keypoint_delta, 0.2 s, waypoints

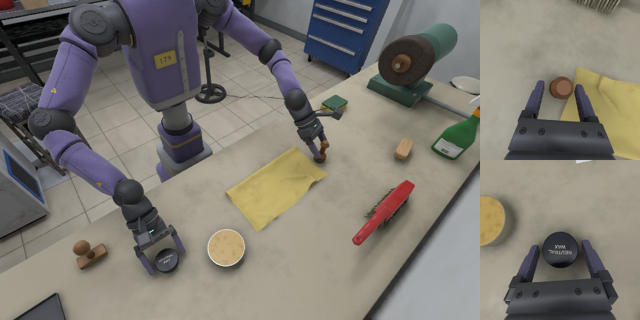R -169 576 194, 41 73 -54, -79 0 -61, 68. L 263 546 524, 53 73 -43, -63 0 -78, 49. Camera 1414, 1 75 66, 100 -1 0

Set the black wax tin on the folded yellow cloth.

R499501501484498486519498513 L500500500525500530475500468
